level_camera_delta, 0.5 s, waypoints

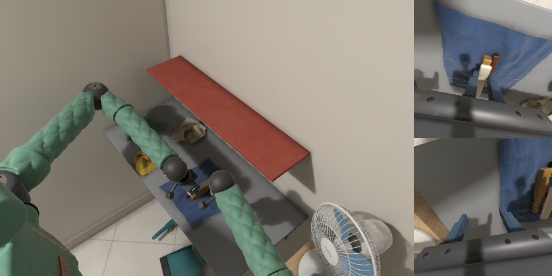R 78 1062 637, 14 98 11, -62 0 78, 70. L -53 1093 755, 29 93 23, -62 0 78, 21. Base. Camera 1164, 0 72 69, 100 0 0

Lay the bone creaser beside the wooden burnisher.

R500500500 L501514505500500500491 B500500500
